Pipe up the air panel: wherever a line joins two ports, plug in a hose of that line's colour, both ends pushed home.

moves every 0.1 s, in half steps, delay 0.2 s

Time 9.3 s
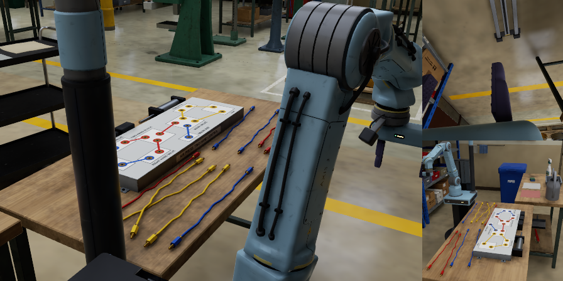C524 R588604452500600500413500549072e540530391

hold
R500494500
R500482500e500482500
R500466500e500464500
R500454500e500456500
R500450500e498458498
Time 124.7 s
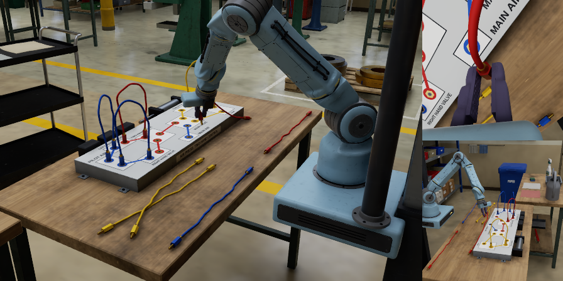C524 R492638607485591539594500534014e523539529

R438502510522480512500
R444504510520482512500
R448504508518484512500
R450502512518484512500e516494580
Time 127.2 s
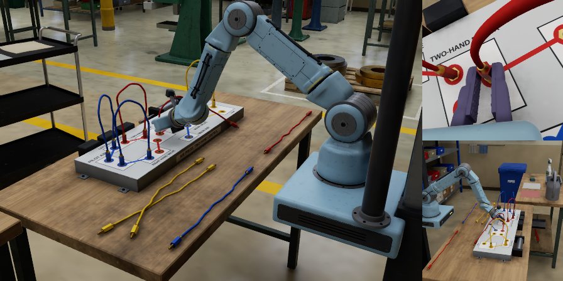C524 R457651616439553559570501571014e524553579

hold
hold
R500522498e512526546
R500530500e530544582
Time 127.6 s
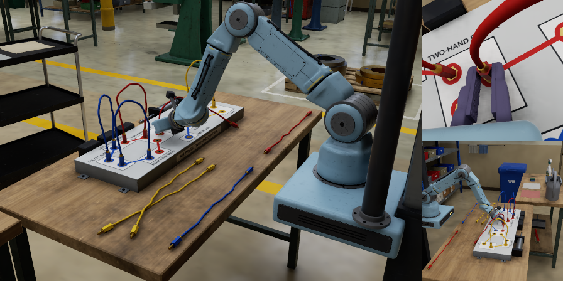C524 R457652616439553559570501571014e525554582

Re524536562
hold
hold
hold
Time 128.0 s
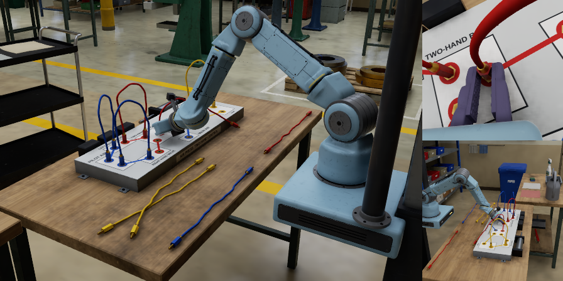C524 R457654616439552560570501571014e530559593

hold
R500512500
R500506500
R500500500
R500494500
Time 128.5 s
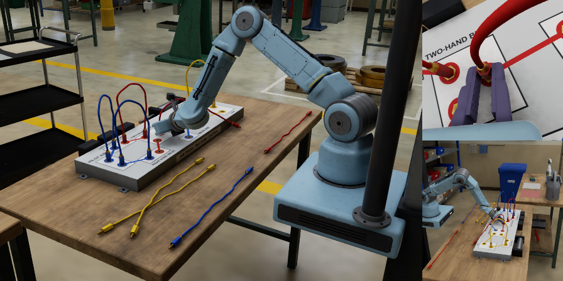C524 R457654616439552560570501571014e530559593

hold
hold
R500494500500500500512
hold
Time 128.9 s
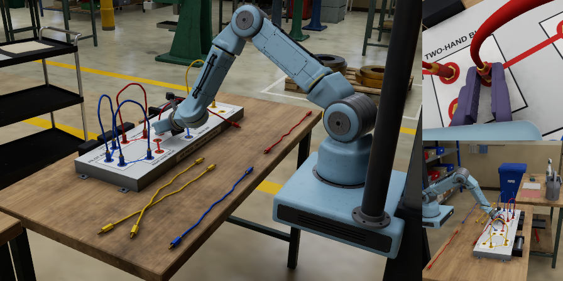C524 R457654616440553559570500571014e531559593

hold
hold
R502498498
R510480492
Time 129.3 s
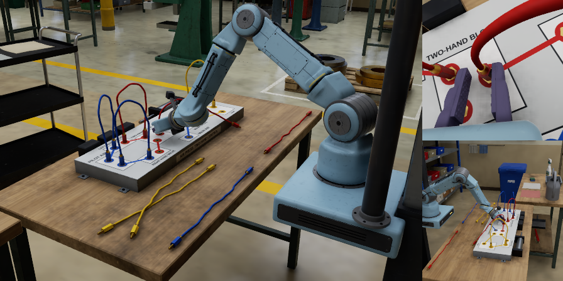C524 R457653616440553559570500571026e531558593

R520458486500498498500
R528442480496488494500
R534440480490478488500
R550454500488474484500
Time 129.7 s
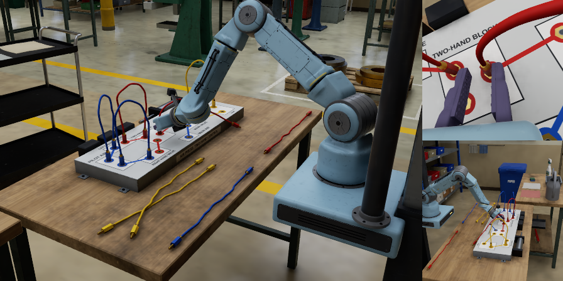C524 R459648615440554559570500572026e533553591

R564474524488472482500e588458528
R570490540488470480500e596480550
R572500548490470480500e594494556
R568504550492470480500e584500546
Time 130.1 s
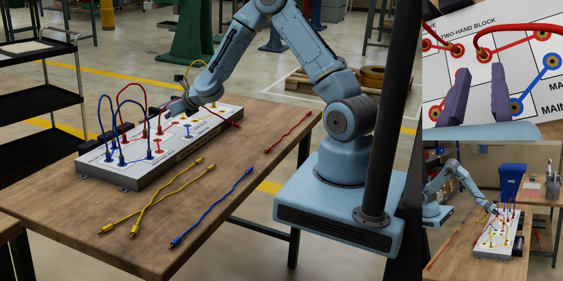C524 R470638614437565543555499583026e550540592

R566506552494470480500e564498528
R566506552494470480500e540490508
R566508550496472480500e516484490
R566506550498472480500e498484482
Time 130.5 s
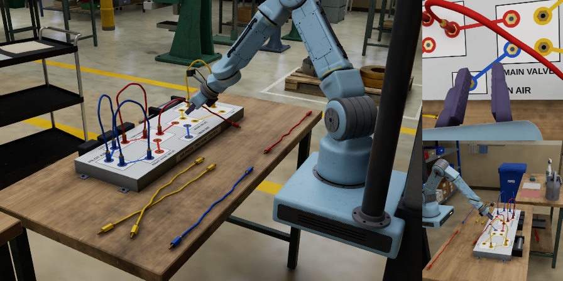C524 R485639625440576525535496594026e568539602

R564504548498470480500e490490484
R566506550500470478500e488496490
R568510548502470476500e484502494
R566512548502470478500e482506500
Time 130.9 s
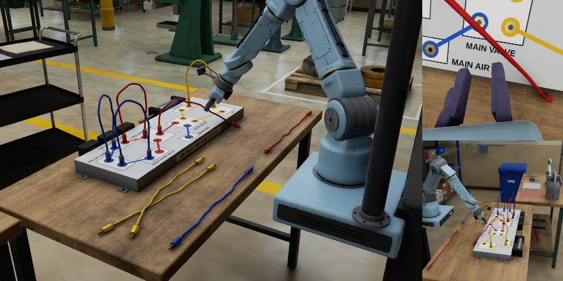C524 R499640636449585511513495599026e569536599

R564512546504472480500e480510504
R558516544506472478500e474514504
R552518538506470478500e474518506
R542522530508470480500e472518504
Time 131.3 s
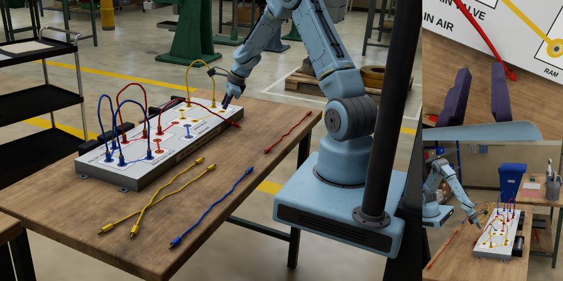C524 R514642646462592503489493599026e566537599

R534520524508472482500e470516502
R516510512506484488500e480510498
R504504504e492504498
Re498500500
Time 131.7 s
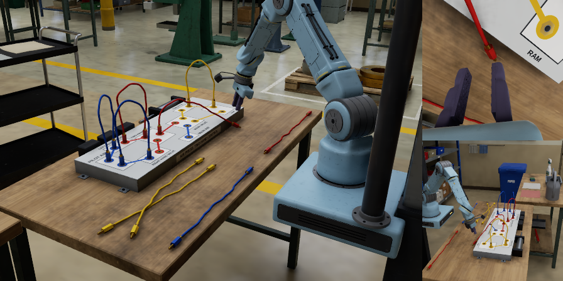C524 R524646654476597501466491594026e560541600

hold
R500506500
R498530502506502494500e466516496
R494554504512502488500e432530488
